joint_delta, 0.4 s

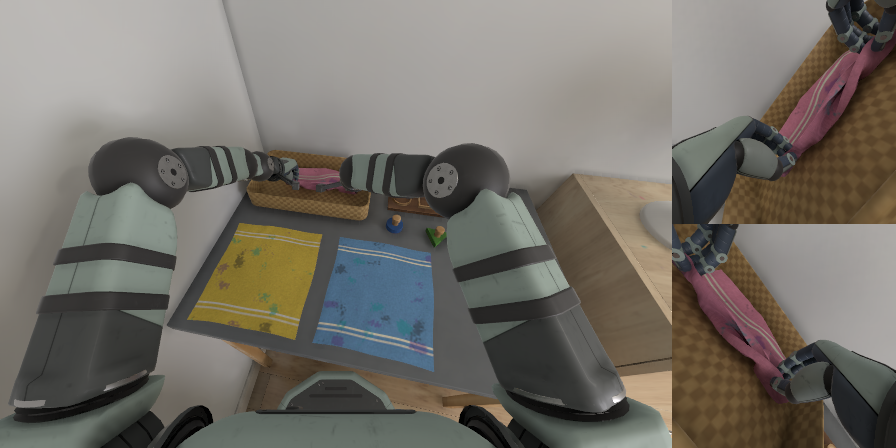R joints 115 -9 30 68 33 4 0, 682 -37 40, 19 -1 -98, 98 -5 19, 0, tips 14 38 102, 17 50 105, 4 49 105, -10 45 102. L joints 116 5 12 69 -2 -2 -19, 707 135 41, 18 -6 -98, -94 27 -19, 0, tips 14 -38 102, 17 -50 104, 3 -50 104, -10 -47 102. Torso joints 609. Base. Head 0 52. Camera 131 1 556, 62 0 -79, 0 -100 0

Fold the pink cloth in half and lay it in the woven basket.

R501500505524506504511508t499490502i500502500m500503501r500507500 L506502496529502507499509t499511503i501498501m500498501r500494500 B500500500
